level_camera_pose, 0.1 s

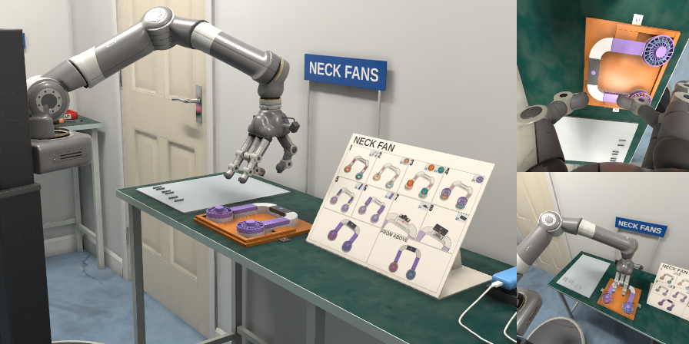R 36 440 1771, 1 100 0, -77 1 -64, 44, tips 0 -35 158, 30 121 160, 0 32 160, -30 121 160. Camera 1378, 0 24 97, 100 -1 0
R509610693501600500423501436044t500500500i500500500m500500500r500500500

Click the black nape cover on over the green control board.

R507604691501600500423500436046i500504497m500501500r500504496
